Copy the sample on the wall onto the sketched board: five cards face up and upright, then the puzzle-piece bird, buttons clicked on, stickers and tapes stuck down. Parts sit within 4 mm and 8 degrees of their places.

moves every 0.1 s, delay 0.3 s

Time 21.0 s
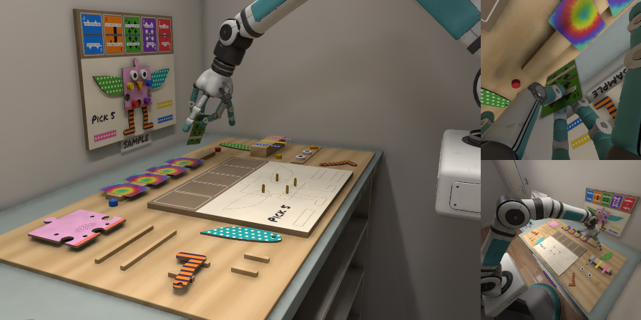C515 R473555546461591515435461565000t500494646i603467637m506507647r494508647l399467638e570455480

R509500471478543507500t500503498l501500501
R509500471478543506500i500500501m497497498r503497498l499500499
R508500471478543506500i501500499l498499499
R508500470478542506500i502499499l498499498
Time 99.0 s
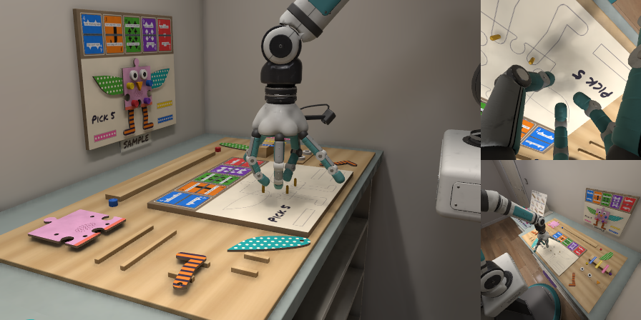C515 R517566453500600500439500421042t500471647i613464629m517523646r483523647l387463629e592435445

R493499449500468500500
R493499450499468500500
R495501457499473500500
R496505466499479500500
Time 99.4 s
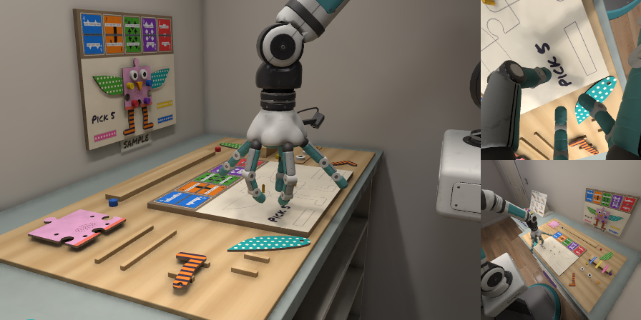C515 R514566431500600501481501402051t500467647i613464629m520527647r480527647l387463629e590435439

R497509479499486500500
R499513491499494500500
R501510498
hold
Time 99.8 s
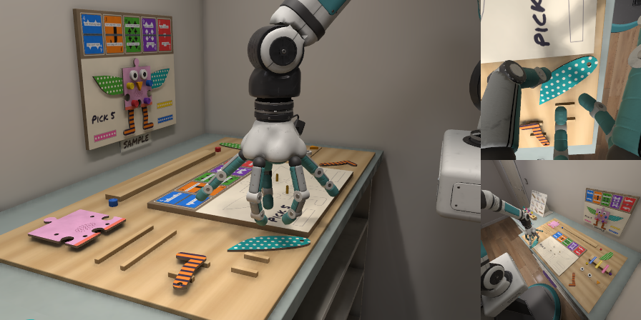C515 R511568415500600500515500401051t500467647i613464629m520527647r480527647l387463629e585438434

R501499500500500501500
hold
R501499501500500500500
R501505501
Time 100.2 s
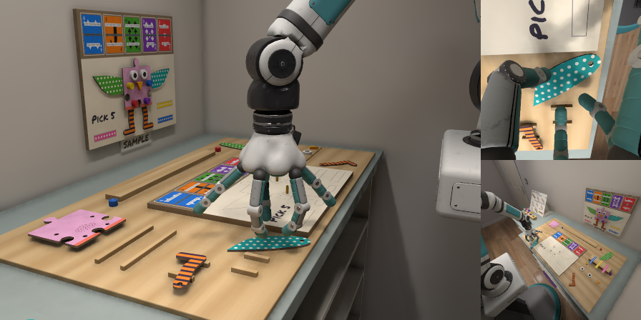C515 R511571415500600500516500401051t500467647i613464629m520527647r480527647l387463629e583438433

R501513501
R501516500
R501513500
R502507501
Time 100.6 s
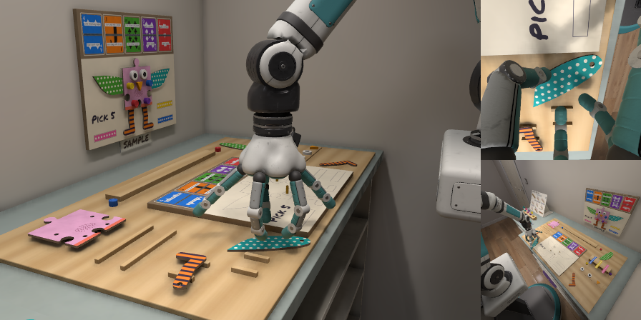C515 R511574415500600500516500401051t500467647i613464629m520527647r480527647l387463629e581439433

hold
hold
R501499500
hold
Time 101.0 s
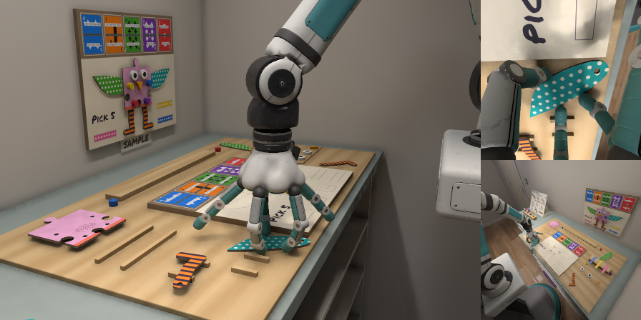C515 R511578415500600500516500401051t500467647i613464629m520527647r480527647l387463629e579441432

hold
Rt500503500m498498500r502498500
Rt500505500m497496500r503496500
Rt500505500r503496500
Rt500505500m497496500r503495500
Rt500502499m499499499r501498499
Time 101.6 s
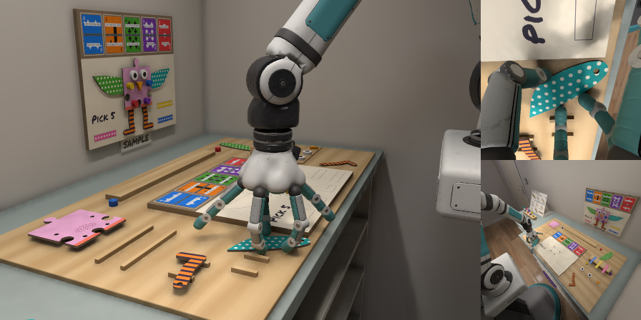C515 R511578415500600500516500401047t500469647i613464629m518525647r481526647l387463629e579441432

Rt500505498i496501503m498497498r502496498l504501503
Rt500506498i494502505m497495498r503495498l506502505
R501500501i494502505l506502505
Ri495501504l506502505
Ri495501504m498496499l506502505
